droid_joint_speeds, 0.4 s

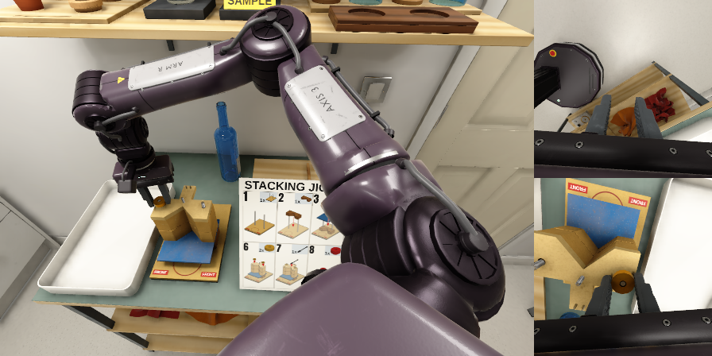R joints 110 27 -119 82 -73 20 -2, 560 -173 1038, 0 0 -100, 57 82 0, 28. L joints 126 55 -131 122 -71 12 -119, 409 250 1031, 0 -1 -100, 100 0 0, 30. Torso joints 800. Base. Head -49 46. Camera 109 -60 1512, 45 -53 -72, -75 -66 0

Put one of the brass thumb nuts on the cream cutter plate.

[-0.03, 0.00, 0.02, -0.01, -0.01, 0.00, 2.15, 0.84, -0.01, 0.00, 0.00, 0.00, 0.01, -0.01, 0.00, 0.73, 0.004, 0.000, 0.000, 0.000, 0.00, 0.00]
